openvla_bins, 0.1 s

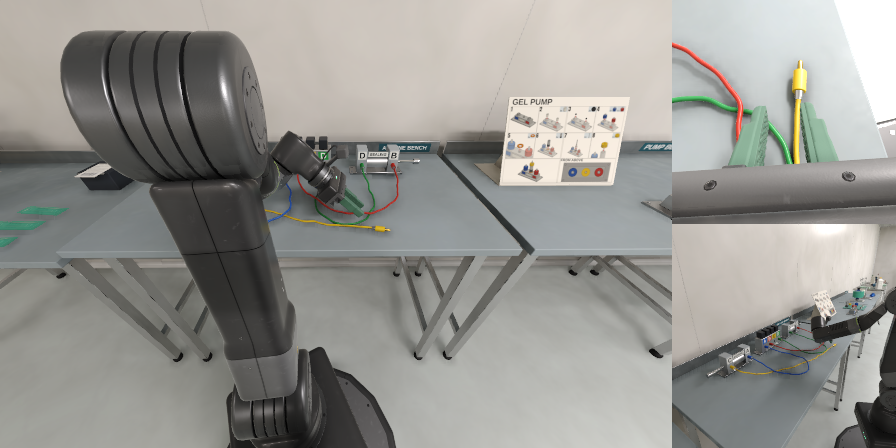R 62 -43 613, 73 57 38, -9 63 -77, 27. Base. Camera 416, 0 -77 -63

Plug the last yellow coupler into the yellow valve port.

135 133 127 128 132 132 62 128 128 128
